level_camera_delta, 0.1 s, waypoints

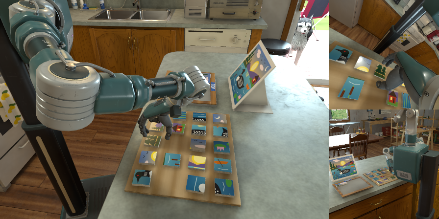R -37 483 537, 0 100 0, -95 0 30, 58, tips 15 11 124, 23 84 126, 6 83 125, -10 40 66, -21 39 60. Base. Camera 1472, -1 58 81, 100 2 0

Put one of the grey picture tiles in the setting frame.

R476505452500481501501t500500500i501500500m501499500r500500500l500500499 B500500500
